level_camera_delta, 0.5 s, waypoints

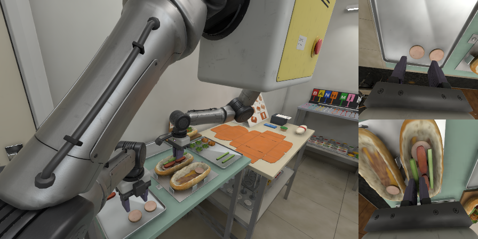R 13 432 675, 0 100 0, -67 0 74, 9. L -125 440 413, 1 100 1, 75 -1 66, 50. Camera 514, 1 35 94, 100 -4 0

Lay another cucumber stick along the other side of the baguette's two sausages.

R497508498500500500498 L498515498500500501500
